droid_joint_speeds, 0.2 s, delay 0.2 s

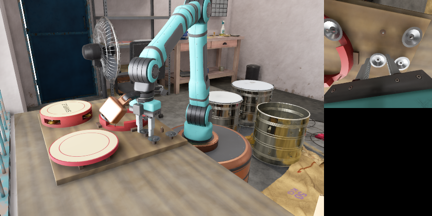R joints -33 7 109 0 64 10, 592 345 40, 0 0 -100, -39 92 0, 42. Camera 931 1053 424, -47 -81 -35, -87 50 0

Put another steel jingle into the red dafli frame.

[0.02, -0.05, -0.10, 0.00, 0.15, -0.02, 0.64]
